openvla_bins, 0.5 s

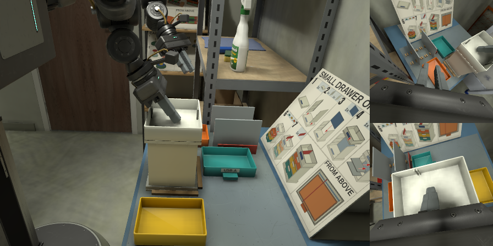R -24 -15 676, 54 75 39, 0 46 -89, 0. L 10 -176 876, 50 86 -11, -69 31 -65, 16. Base. Camera 1332, 4 -89 -46

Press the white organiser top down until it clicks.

129 123 126 127 129 127 0 128 128 128 128 128 128 37 128 128 128
